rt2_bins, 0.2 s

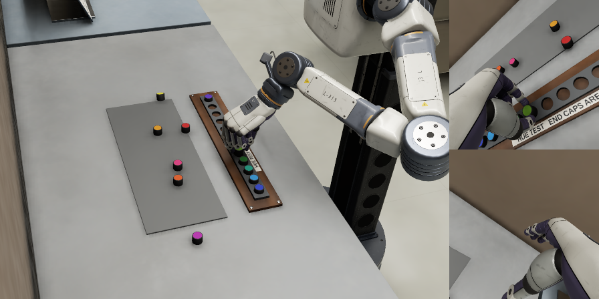R 626 -94 336, 0 0 -100, 100 0 0, 96, tips 15 -12 123, 21 106 124, 4 106 125, -13 107 122, -28 104 102. L 423 225 36, 0 0 -100, -100 1 0, 8, tips 15 -30 124, 15 -62 125, 7 -45 63, -11 -43 56, -22 -42 51. Camera 842 1191 887, -29 -72 -63, -94 33 5

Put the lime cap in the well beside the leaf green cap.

0 128 128 128 128 128 128 0 128 128 128 128 128 128 128 128 128 128 128 128 128 128 128 128 128 125 128 128 128 255 128 128 128 128 128 128 128 128 128 128 128 128 128 128 128
